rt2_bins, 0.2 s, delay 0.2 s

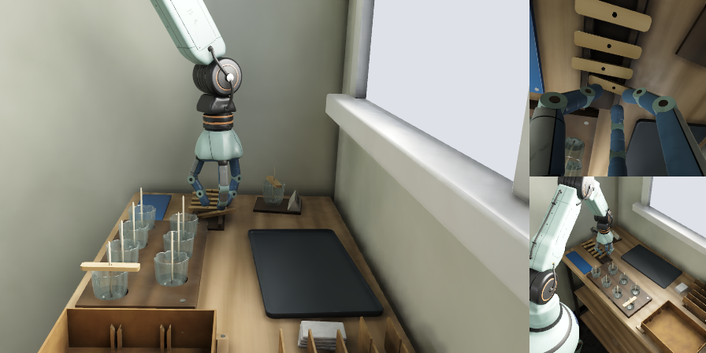R 456 227 46, 4 0 -100, 95 -30 4, 25, tips 0 -30 147, 13 8 147, -14 7 147. Base. Camera 475 -847 390, 6 96 -26, 100 -5 4

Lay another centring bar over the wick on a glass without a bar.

0 131 127 128 131 127 80 211 128 128 128 128 128 128 128 128 128 128 128 128
